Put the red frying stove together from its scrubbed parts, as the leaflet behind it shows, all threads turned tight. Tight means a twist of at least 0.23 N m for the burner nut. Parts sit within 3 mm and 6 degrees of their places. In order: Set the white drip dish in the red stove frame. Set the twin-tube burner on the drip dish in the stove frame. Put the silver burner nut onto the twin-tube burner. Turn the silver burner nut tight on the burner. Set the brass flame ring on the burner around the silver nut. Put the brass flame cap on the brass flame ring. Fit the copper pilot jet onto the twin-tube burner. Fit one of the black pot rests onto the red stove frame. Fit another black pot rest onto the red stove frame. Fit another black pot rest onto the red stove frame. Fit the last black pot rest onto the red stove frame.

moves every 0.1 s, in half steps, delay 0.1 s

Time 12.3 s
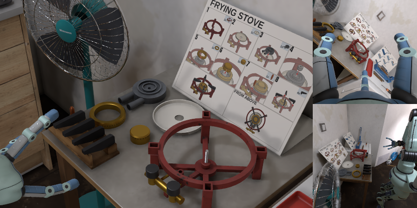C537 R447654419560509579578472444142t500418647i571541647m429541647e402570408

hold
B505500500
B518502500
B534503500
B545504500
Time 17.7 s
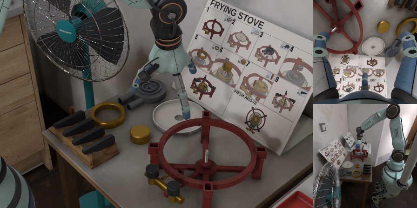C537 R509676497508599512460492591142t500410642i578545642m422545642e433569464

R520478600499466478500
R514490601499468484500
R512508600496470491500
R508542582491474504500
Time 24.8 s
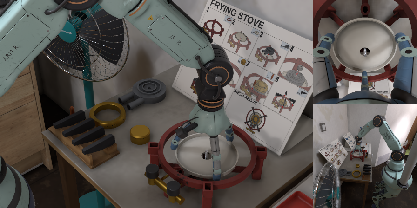C537 R529709472500600500481500598142t500419646i571540646m429540646e462588463

R500520500
R500514500
R500510500
R500506500
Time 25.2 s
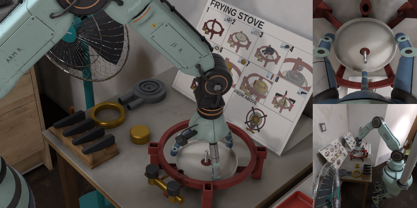C537 R529713472500600500481500598142t500419646i571540646m429540646e464591464

hold
Rt500511503i485491505m515492505
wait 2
R500506500
R500512500
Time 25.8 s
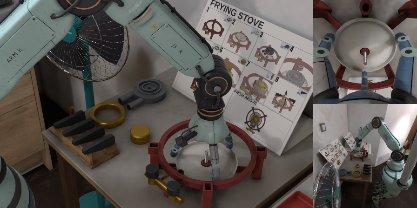C537 R529714472500600500481500598142t500419646i572540646m429540646e465591464

R500510500
R500506500
hold
hold
hold
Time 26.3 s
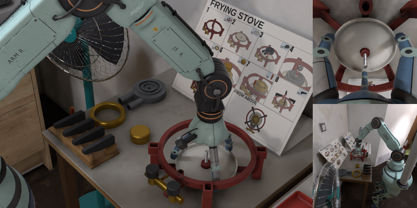C537 R529716472500600500481500598142t500417646i573541646m427541646e466592464

Rt500506502i492496503m508496503
Rt500499500i500500501m500500501
Rt500498500i502501500m498501500
Rt500496498i503502498m497502498
Rt500494497i505503497m495503497
Ri503502497m496503497
Rt500498499i501501499m498502499
hold
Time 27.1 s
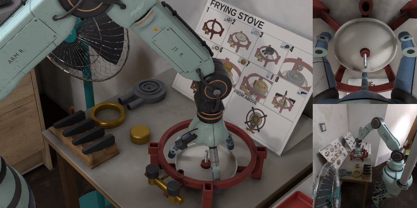C537 R529716472500600500481500598142t500411643i577544643m423544643e466592464

Rm501500500
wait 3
R500486500
R500460500
R500436500
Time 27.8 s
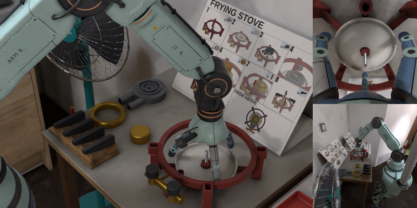C537 R529714472500600500481500598142t500412643i577544643m424544643e465592464

R498422500
R493432508502500498500t500512503i489494503m510494503
R489454523503500493500
R479474545503500485500i492496503
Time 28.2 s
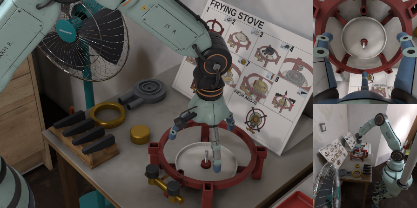C537 R528699473502600501481500598142t500418645i571541645m429541645e458585463

R470482568507502474500t500503501i488494501m512493501
R463486582512502469500
R458490587516500468500t500503500i496498500m505497500
R458494589516500472500t500510500i498498500m503499500
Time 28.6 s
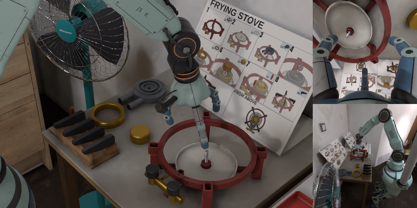C537 R522695489522597507481497598124t500424647i558534647m442534647e447577466

R460496591517500476500t500506501i497498501m503498501
R459498595517500482500t500507502i485491501m515492501
R458500597516500490500t500502500i499500500m501500500
R460502597512498499500t500502500i499499500m501499500
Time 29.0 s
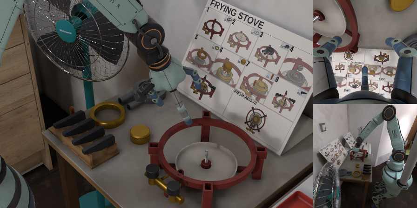C537 R514694509537591518480489597106t500433648i551529648m450529648e438573470

R462506596508498508500t500501499i506504499m493504499
R462510598502498518500i504502499
R462512600493498524500
R462516598488498529500
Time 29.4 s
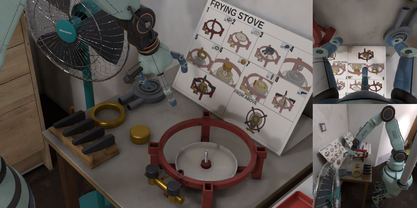C537 R505696530530593521480484597113t500435647i556532647m444532647e438575477

R463522594484500530500
R468530587480500529500
R469540584477500527500
R475552571482500522500
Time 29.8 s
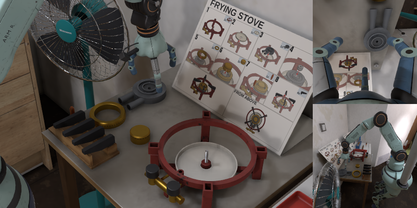C537 R497702550509599507483494598114t500435647i556532647m444533647e443585492

R484562547489500515500
R491554523
R495528507
R500506500
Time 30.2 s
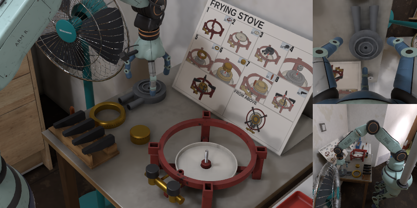C537 R494713559500600500484500599114t500435647i556532647m444533647e448598504

R502502500500500500500
hold
R500500500
hold
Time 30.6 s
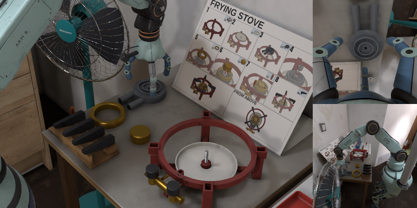C537 R494714559500600500484500599114t500435647i556532647m444533647e449599505

hold
hold
R498518502
R499538504
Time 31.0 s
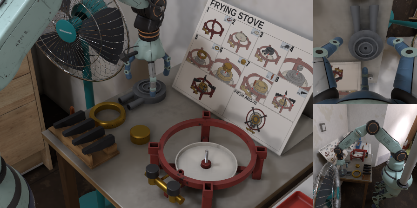C537 R494714559500600500484500599114t500435647i556532647m444533647e449599505

R499546504
R500540502
R500524500
hold
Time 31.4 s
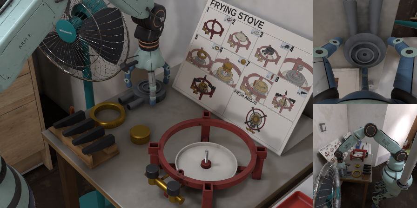C537 R494723559500600500484500599114t500435647i556532647m444533647e451603507

hold
Rt500508500i495497500m505497500
Rt500514500i490494500m510494500
Ri489494500m510494500
Rt500499500i497499501m502498501
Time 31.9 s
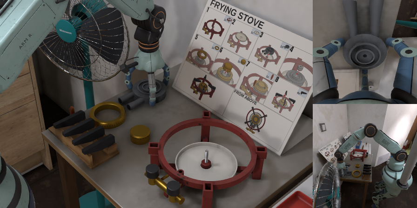C537 R494723559500600500484500599103t500442647i552530647m448530647e451604508

Rt500507500i487493500m513492500
Rt500518499i475485498m526485498
Rt500523497i470482495m531483495
hold
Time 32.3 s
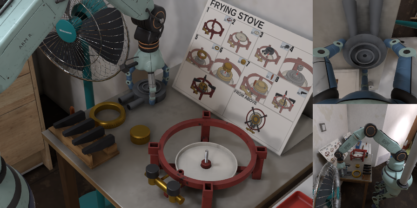C537 R494723559500600500484500599097t500443647i549528647m450528647e451604508

Ri472483495
hold
Rm529483495
R500496500
R502470498
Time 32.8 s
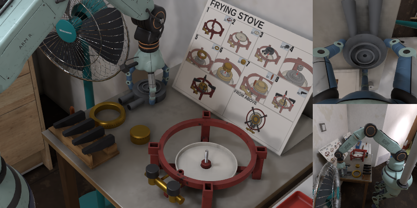C537 R494723559500600500484500599097t500444647i549528647m451529647e451604508

R504440491
R512416469
R519408447
R529418428
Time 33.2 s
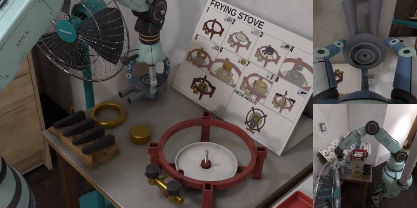C537 R495713557500600500484500599097t500444647i549528647m451528647e449598503

R535438417
R537456408
R538464404
R538472404
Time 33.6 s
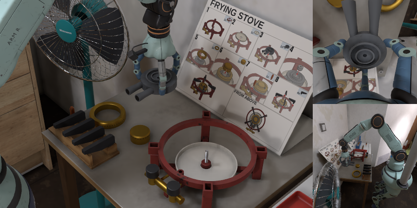C537 R502700539500600500484500599097t500444647i549528647m451528647e448587491

R540478403498498500500
R542482401t500522498m528482495
R540486401
R540488401
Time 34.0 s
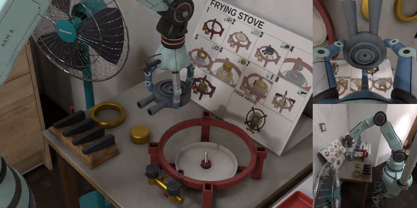C537 R511696518500600500483500599097t500444647i549528647m451528647e449583480

R540492401
R540496401
R540498401
R542500401498500498500
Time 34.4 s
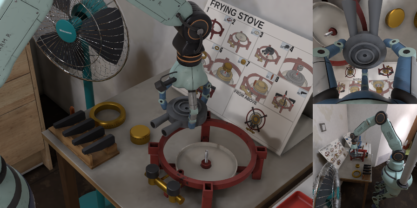C537 R519695496499600500483500599097t500444647i549528647m451528647e452582472

R541504405
R532508421
R522510442
R512504471
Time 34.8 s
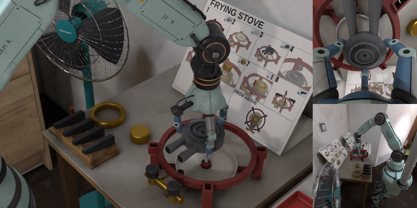C537 R527697476500600500483500599097t500443647i549528647m451528647e457584464

R502500491
R498496500498500500500
Ri472483495
hold
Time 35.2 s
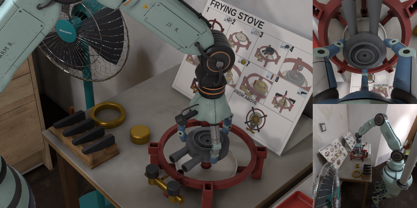C537 R529699472500600499483501599097t500443647i549528647m451528647e458585463

hold
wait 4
R498494498
hold
hold
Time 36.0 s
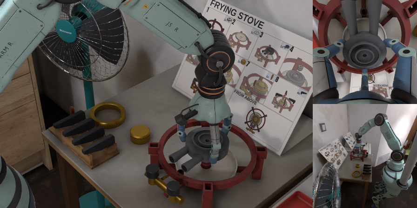C537 R529699472500600499483501599097t500443647i549527647m451528647e458585463

Ri473482495m528482495
hold
R500494500498502502500
R500498500498504502500
R500506500
R500514500
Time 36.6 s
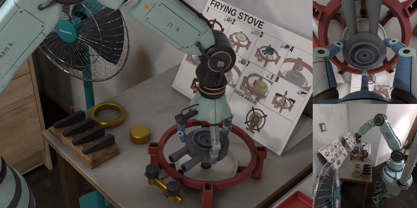C537 R529700472499600499485501599097t500443647i549527647m451528647e459585463

R498514500
R498510500
hold
hold
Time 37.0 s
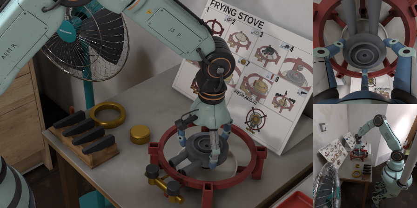C537 R529703472499600499485501599097t500443647i549527647m451528647e460587463

hold
R500510498
R500526498
R500532498
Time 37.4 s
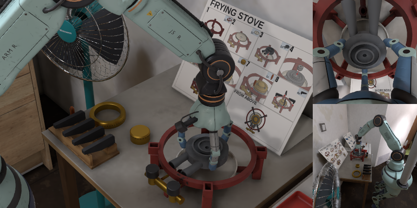C537 R529706472499600499485501599097t500443647i549527647m451528647e461587463

R498526498
R498514498
R498504498
Rm527481495
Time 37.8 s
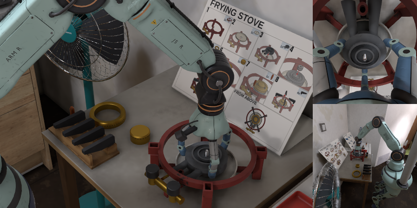C537 R529711472499600499485501599097t500443647i549527647m451528647e464590464

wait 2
R498500498t500512500i486491499m514490499
Rt500501500i500499500m501500500
Rt500498500i502501500m498501500
Rt500496500i504502500m497502500
R500500500t500493500i506503500m495503500
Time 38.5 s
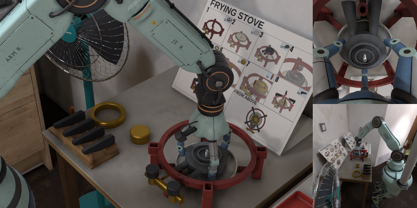C537 R529711472499600499485501599102t500441647i551528647m448529647e464590464

Ri505503500m495504500
Rm497502500
Rm500501500
R500486500t500501500
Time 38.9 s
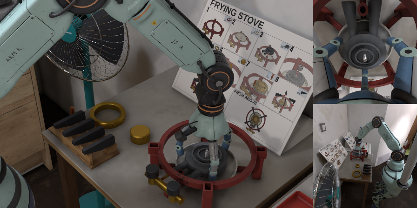C537 R529711472499600499485501599113t500435647i556531647m444532647e464591464

R500462500t500501500
R497446507502500498500t500513500i491496500m509495500
R492448518505502495500t500512500
R483454543508502488500i491496500m509494500
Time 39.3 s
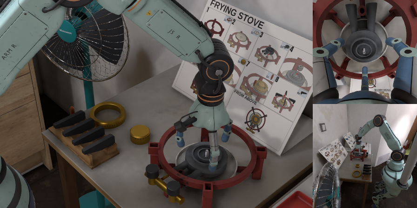C537 R528703473500600499485501599102t500442647i552529647m448530647e461587464

R471460572512504479500t500504500i491495500m510494500
R462466590515506474500t500503500i491495500m510494500
R462470596517506476500t500504500i490494500m510494500
R464474600518504478500t500506500i490494500m511494500
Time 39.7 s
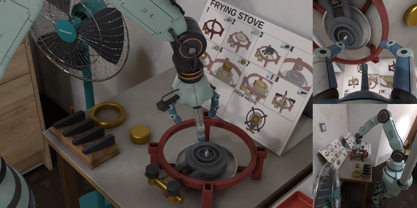C537 R522695489516598508488494599080t500449647i541524647m460523647e449578466

R467480601516504480500t500511500i489494500m511494500
R469482601517506482500t500512500i489494500m511494500
R471482602517506486500t500512499i494497499m505497499
R473482602518504490500t500509499
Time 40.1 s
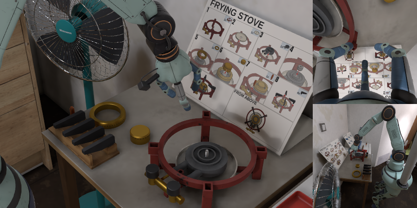C537 R516690512531593519490484598053t500461647i529517647m472516647e439573470

R476482606517504492500t500506498i491495497m509495497
R480482607513504495500t500504500i498498500m502499500
R487484607512504497500t500505499i494496498m506497498
R491484608512504499500t500512497i487492495m513493495
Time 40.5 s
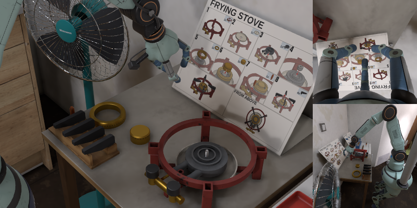C537 R512686535537589527492474596040t500470646i524514646m477513645e436573476

R495484608511504502500t500501500i499499500m501500500
R501486608507504503500t500497502i506503503m494503503
R505488609505504505500
R509492609504504507500
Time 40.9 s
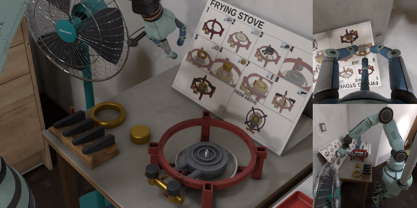C537 R511683556537588531495469595032t500473645i520511645m481512645e438578485

R512496602500506508500
R516504593496510509500i501501500m499501500
R518514582494514511500
R520526573492518512500
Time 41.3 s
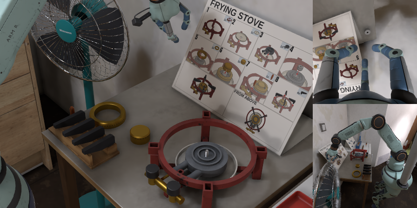C537 R514683580532591527504470595041t500471647i525514647m475514647e443589499

R522540565488522511500
R521556549486524509500
R520566535486524509500
R519572522487522507500
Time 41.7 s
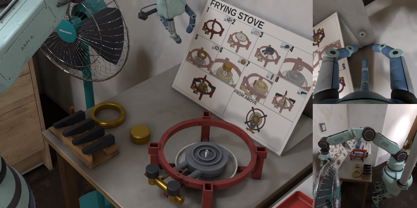C537 R519694591528595513523481595042t500471647i525515647m475515647e449610514

R515574513488518503500
R510574508492512502500
R505572505496506501500
R503554503
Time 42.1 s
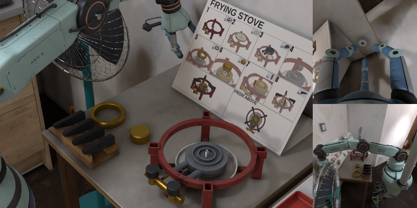C537 R521710593525597502535489593042t500471647i525515647m475515647e453635523

R502526502500502498500
hold
R500500500500500500500
hold
hold
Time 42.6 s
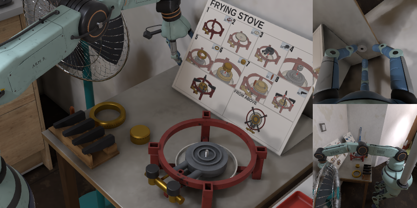C537 R521715594526597501535489593042t500471647i525515647m475515647e453641524

hold
R509514494
R515528486
R512536489
R505532497
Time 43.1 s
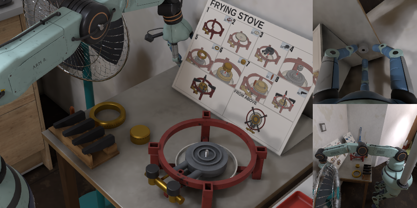C537 R523718592526597501535490593042t500471647i525515647m475515647e454642524

R500520500
R500508500
R500500500
Rt500505500i495497500m504497500
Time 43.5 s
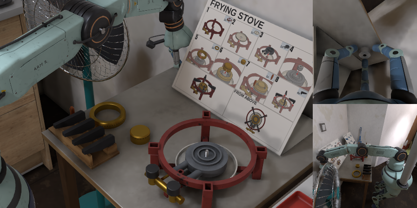C537 R524723592526597501535489593042t500471647i525515647m475515647e455645524

hold
Rt500505500i495497500m504497500
Rt500505500i495497500m505497500
Rt500505500i495497500m505498500
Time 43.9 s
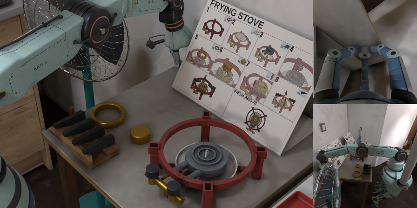C537 R524723592526597501535489593034t500475647i522512647m478512647e455645524

Rt500505500i495497500m505497500
Rt500501499i498499499m502499499
Rt500509496i488493494m512493494
Rt500517491i478488486m522487486
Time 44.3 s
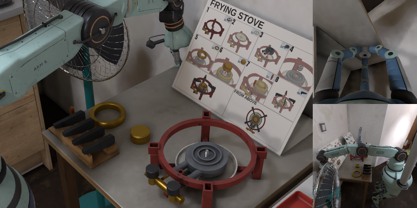C537 R524723592526597501535489593026t500479647i518510648m481511648e455644524

Rt500523488i472484481m528484481
hold
Ri473486482m526484483
Rt500521489
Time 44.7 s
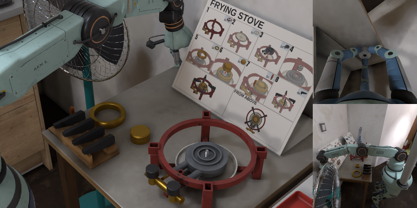C537 R523723592526597501535489593022t500481646i517508646m483510646e455645524

hold
hold
R500474500
R498446498500498500500
